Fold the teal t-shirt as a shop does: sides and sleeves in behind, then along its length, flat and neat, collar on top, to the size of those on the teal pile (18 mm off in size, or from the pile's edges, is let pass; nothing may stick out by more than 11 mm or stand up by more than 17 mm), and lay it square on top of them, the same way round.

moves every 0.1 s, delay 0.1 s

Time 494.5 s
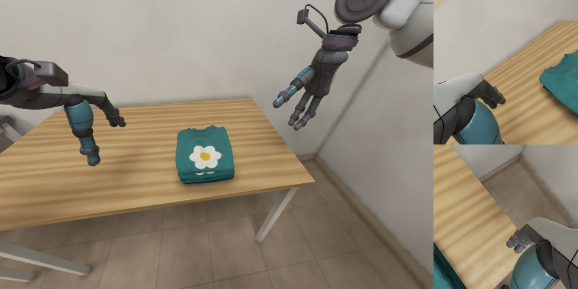C542 R557555346440574470566567534119t522486652i530630653m506630654e660515283 L436558322500600502510502401119t521513652i530373654m505370654e342515232 E490542

hold
hold
hold
hold
hold
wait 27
done
